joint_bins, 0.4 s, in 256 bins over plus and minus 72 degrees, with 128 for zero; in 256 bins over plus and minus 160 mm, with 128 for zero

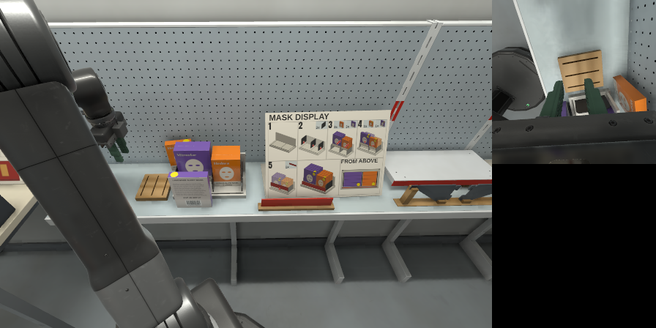R joints -1 31 79 -3 68 -48, 573 -63 190, 5 -4 -100, 77 -64 6, 29. Torso joints 385. Base. Head -36 42. Camera -101 -49 653, 60 -43 -67, -59 -81 0

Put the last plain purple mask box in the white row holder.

113 138 112 129 137 146 67 128 128 128 128 128 128
